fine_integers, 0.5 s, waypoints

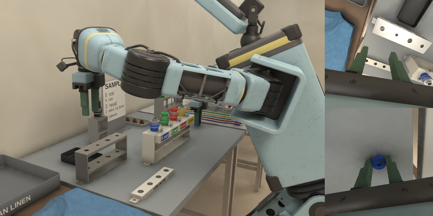R 369 -399 23, 0 1 -100, -16 -99 -1, 28. L 557 307 246, 0 0 -100, 1 -100 0, 44. Base. Camera 42 1107 501, 32 -91 -26, -94 -33 2
36934,-39896,2323,-31265,2482,1,2793,55663,30694,24620,-31390,-144,25,4419,0,0,0

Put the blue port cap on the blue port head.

37328,-36425,11478,-31265,2482,17,2331,55646,30704,24633,-31391,-144,21,4419,-15,-11,0
